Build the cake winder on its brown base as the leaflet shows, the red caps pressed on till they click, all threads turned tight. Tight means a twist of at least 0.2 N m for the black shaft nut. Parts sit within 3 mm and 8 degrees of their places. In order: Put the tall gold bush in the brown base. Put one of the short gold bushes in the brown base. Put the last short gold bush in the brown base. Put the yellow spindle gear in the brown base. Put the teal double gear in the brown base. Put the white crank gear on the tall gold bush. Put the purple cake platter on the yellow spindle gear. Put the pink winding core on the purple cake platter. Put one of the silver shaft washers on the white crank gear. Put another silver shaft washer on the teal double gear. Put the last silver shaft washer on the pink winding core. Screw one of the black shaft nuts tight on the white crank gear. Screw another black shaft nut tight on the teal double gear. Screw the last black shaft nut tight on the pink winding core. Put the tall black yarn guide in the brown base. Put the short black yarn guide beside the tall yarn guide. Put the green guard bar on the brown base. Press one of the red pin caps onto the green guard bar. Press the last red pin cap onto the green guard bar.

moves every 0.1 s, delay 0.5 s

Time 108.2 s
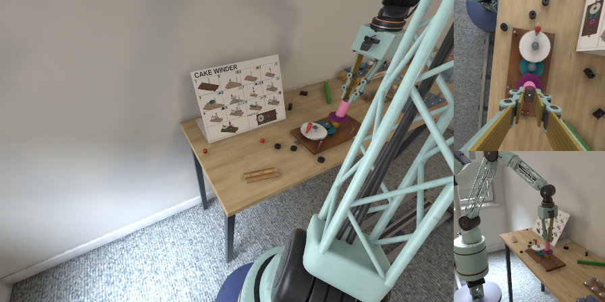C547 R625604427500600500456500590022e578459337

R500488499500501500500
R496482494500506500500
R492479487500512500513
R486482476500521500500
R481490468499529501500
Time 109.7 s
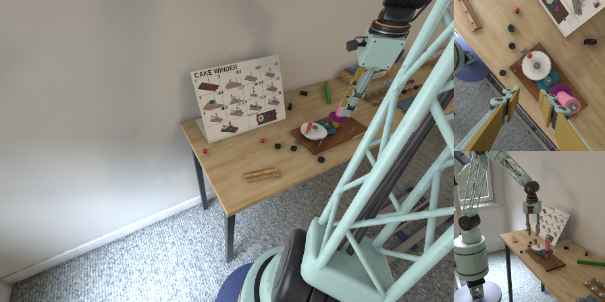C547 R608602399501600501542499591047e565447315

R487536479499518501500
R491527486499512501500
R496514493499506501500
R499505498
hold
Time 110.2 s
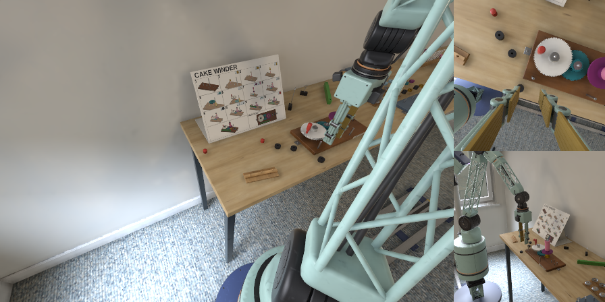C547 R598622382501600501583499556047e564446314

R500499500500500500500
hold
R500500500
R500502501
R500511501
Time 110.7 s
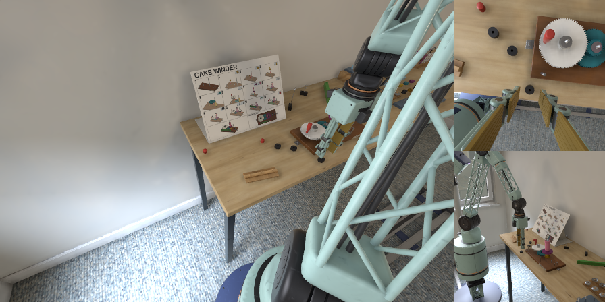C547 R595633377500600500591500542047e566448320

R500520501
R500524501
R500521500
R500515500
R500509500
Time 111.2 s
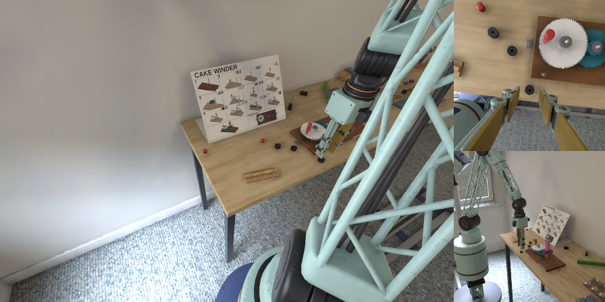C547 R595633377500600500591500542047e566449320

R500504499
hold
R500500500
R500500501500500500468
hold
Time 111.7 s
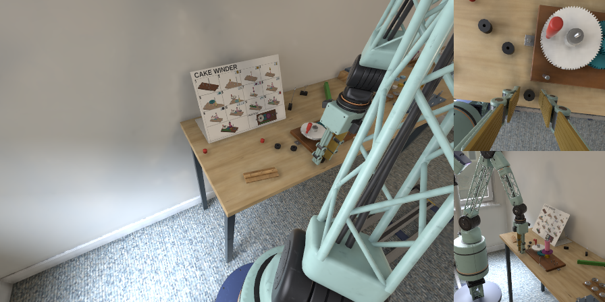C547 R595644377500600500591500542047e571454330

hold
hold
hold
hold
hold
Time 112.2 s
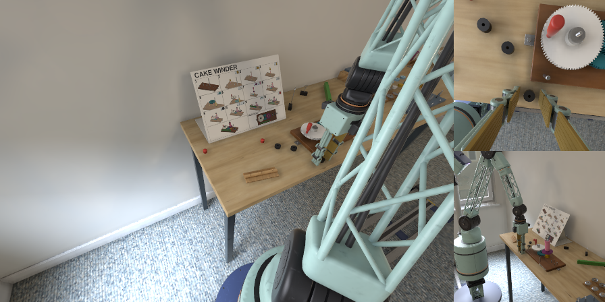C547 R595644377500600500591500542046e572454331

hold
R500494500
R500486500500501500500
R500472503500504500500
R500460510500508500500
R500454518499515500500
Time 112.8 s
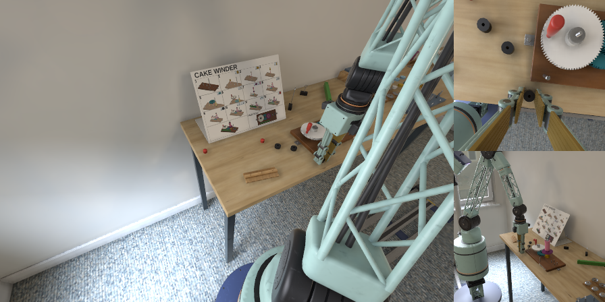C547 R595644377500600500591500542025e572454331

R500456528499523500500
R500463536500529501500
R501472539500533501500
R501482541500535501500
R500491541501534500500
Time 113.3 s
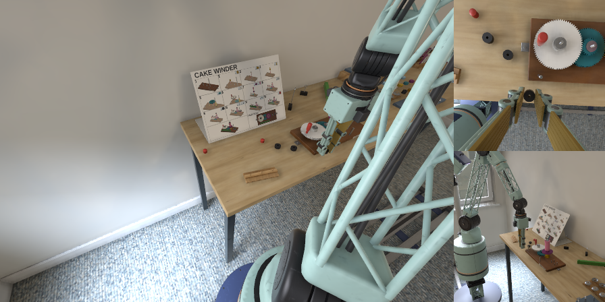C547 R595628381500600500596499529025e565448319

R500503538501532500500
R500514533502528500500
R500523523502519500500
R500525512502510500500
R500517505502504500500
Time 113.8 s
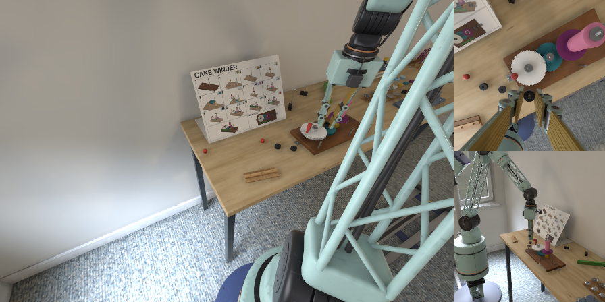C547 R595614399500600498597500476025e562448320

hold
hold
hold
R500505500
R500510500
